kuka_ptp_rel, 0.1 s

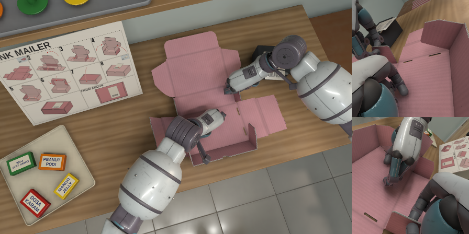R joints 104 26 -62 59 96 -77 -64, 916 -113 61, 9 -2 -100, 3 100 -1, 0, tips 24 46 133, 28 65 136, 9 55 80. L joints 101 35 -74 88 82 -57 -15, 815 25 10, 1 -1 -100, -46 89 -1, 35, tips 21 -21 139, 23 -97 141, 8 -54 93. Torso joints 383. Camera 619 225 1007, 26 -10 -96, -29 -96 2

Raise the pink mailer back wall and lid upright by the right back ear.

R: PTP_REL {A1 -0.93, A2 1.68, A3 0.22, A4 4.00, A5 -1.09, A6 1.70, A7 1.48}
R: GRIP(0.1)
L: GRIP(40.0)
